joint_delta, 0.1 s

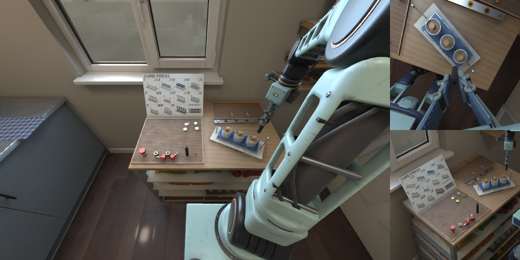R joints 18 11 -8 105 2 64 -63, 420 -182 1144, 0 1 -100, 59 -81 -1, 17. Torso joints 428. Base. Camera -2 135 1561, 65 0 -76, 1 -100 0

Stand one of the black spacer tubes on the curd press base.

R537539484455506505446492 B500500500
